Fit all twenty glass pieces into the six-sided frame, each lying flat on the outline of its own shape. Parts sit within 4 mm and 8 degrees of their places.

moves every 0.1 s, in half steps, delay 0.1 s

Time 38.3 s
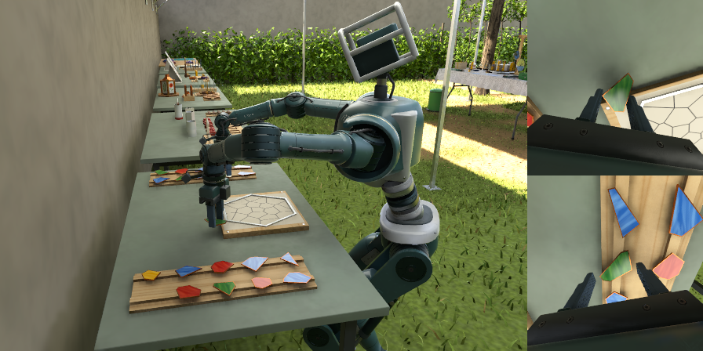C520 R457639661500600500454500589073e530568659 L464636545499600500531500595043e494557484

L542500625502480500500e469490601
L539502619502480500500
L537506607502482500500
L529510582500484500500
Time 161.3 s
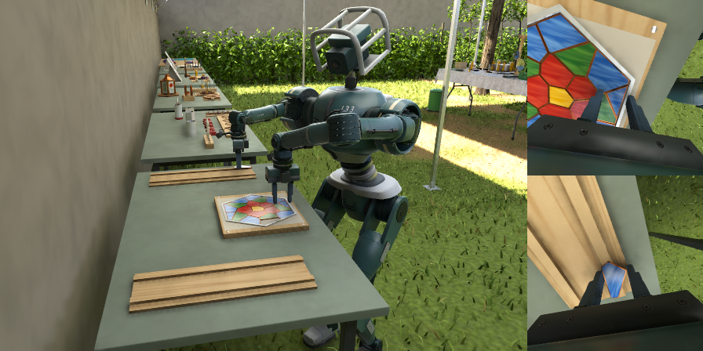C520 R469642691499600501493499600039e529586738 L514640586500600500598500521037e552561526

hold
hold
hold
R500500500500500500490
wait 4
R500490500 L500490500
R499480494 L504482497500500500540
R496474468500496500500 L517482483500494500540
R492476434500492500500e436500493 L532488464500486500540
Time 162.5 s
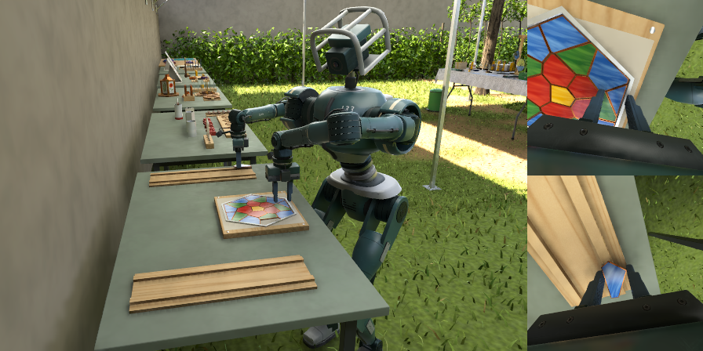C520 R469639690499600501493499600039e527585738 L514638586500600500598500522046e554559524

R491484402502488498500e398496486 L549492445500476500540
R491494382500484498500e373484472 L559492433500472500540
R493498371500484500500e360474458 L565490430500470500540
R497500370498484500500 L567490429500470500532
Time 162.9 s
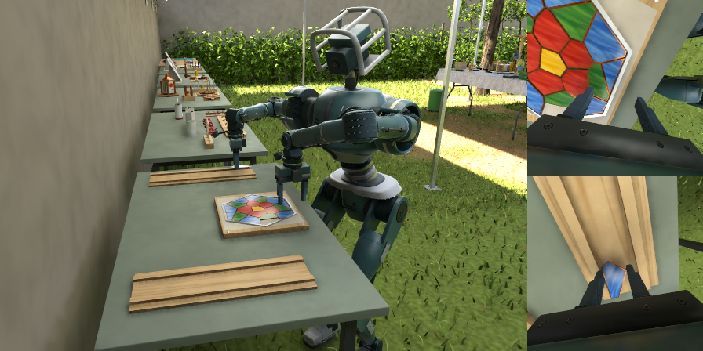C520 R467637669499600501483499599039e502582732 L525636574499600500593501538082e568556513

R502500372498484500500 L567490429500470500500
R506500373500484500500 L566490427500470500500
R508500373500484500500 L566490427500470498500
R512500372498484500500 L567490429500470498500e611494472
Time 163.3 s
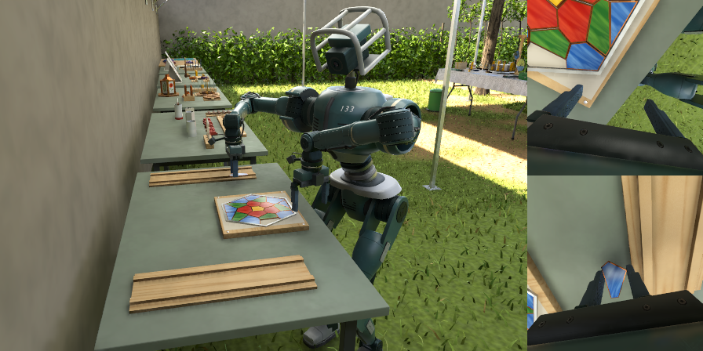C520 R468637642499600501472499596039e474572713 L539634559499600500582501557110e590555504

R516500373498484500500 L565490430500470498500
R520500375498484500500 L565490430500470500500
R523500376498484500500e447466361 L566490427500470500500
R527498375498484500500 L567488429500470500500
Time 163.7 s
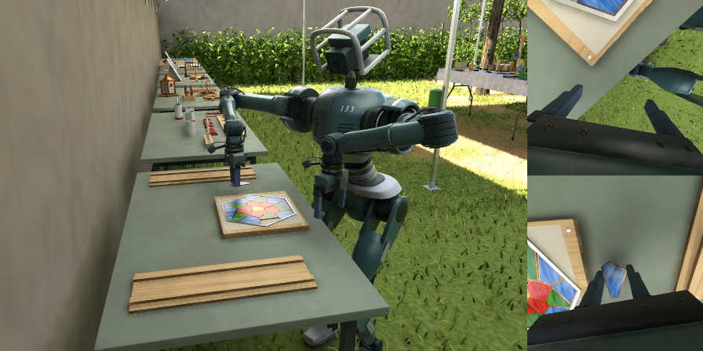C520 R472637612499600500460499592039e458564684 L554631542499600500565500576110e615557501

R531498377498484500500 L565488430498470498500
R535500378500482498500 L564490428498468498500
R539500377500482500500 L564490428500468498500
R544500379498484500500 L566490427500470500500
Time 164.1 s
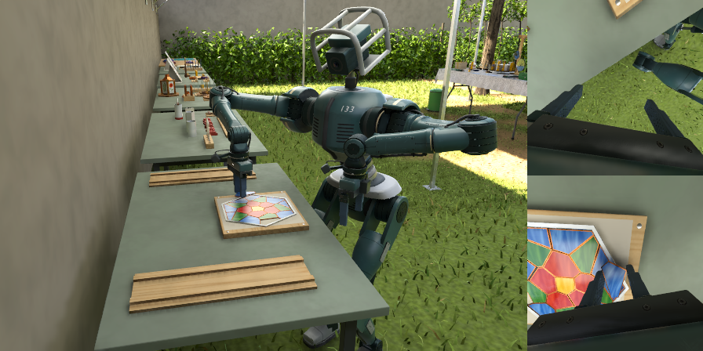C520 R479637590500600500450500587039e455562655 L566629528499600500549501587110e640563506

R548500380498484500500e523500376 L566490427500470500500
R550500381498484500500e534498380 L565490430498470500500
R551504387498484500500 L561490432498472498500
R551510400498486500500 L556492437500474498500
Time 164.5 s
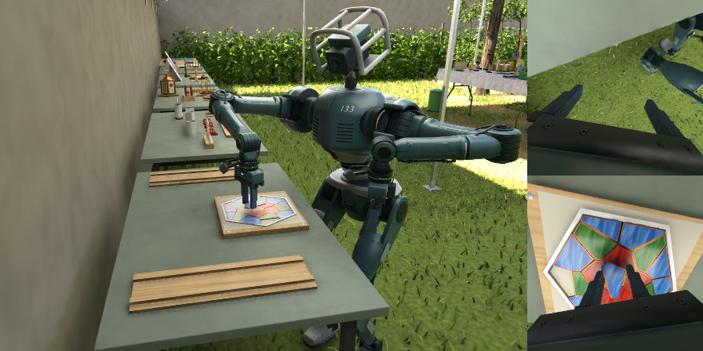C520 R489637564500600500441500580039e462563629 L580627514499600500529501596110e657572516

R541512422498488500500 L542492452500480498500
R529512444498492500500 L531494466500486500500
R513510471 L515498483
hold
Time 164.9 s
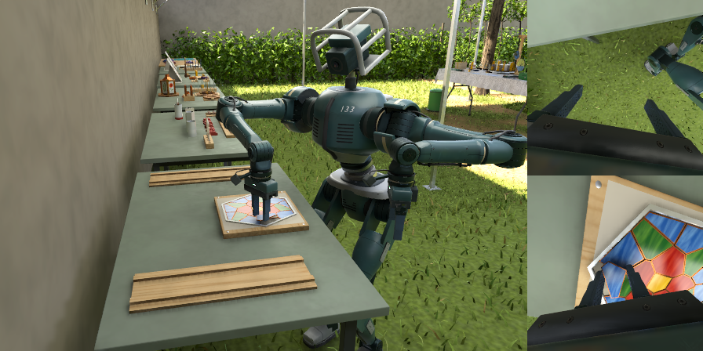C520 R498640550500600499435501576039e468566617 L588625504499600500516500599110e663575520

R498500500500500500500
hold
hold
hold
hold
